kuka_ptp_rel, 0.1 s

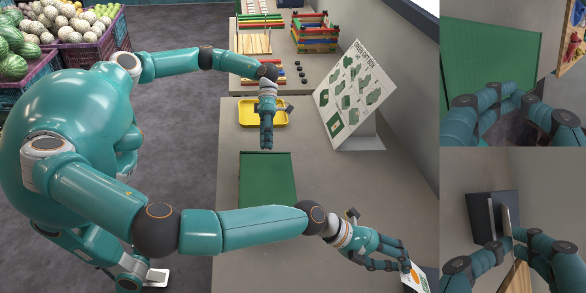R joints 105 55 -88 60 -136 33 -110, 844 -294 147, 87 -7 -49, 49 -6 87, 0, tips 0 -7 144, 12 6 146, -12 6 146. L joints 84 64 -51 91 -60 62 -53, 559 85 158, 2 -77 -64, 1 -64 77, 0, tips 0 6 145, 12 -3 146, -12 -3 146. Torso joints 404. Base. Camera 535 -711 790, -12 77 -63, 99 12 -4

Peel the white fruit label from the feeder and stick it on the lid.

R: PTP_REL {A1 1.15, A2 2.83, A3 0.44, A4 6.21, A5 -0.03, A6 3.52, A7 1.13}
L: PTP_REL {A1 0.07, A2 -0.04, A3 0.01, A4 -0.13, A5 0.02, A6 0.08, A7 -0.04}
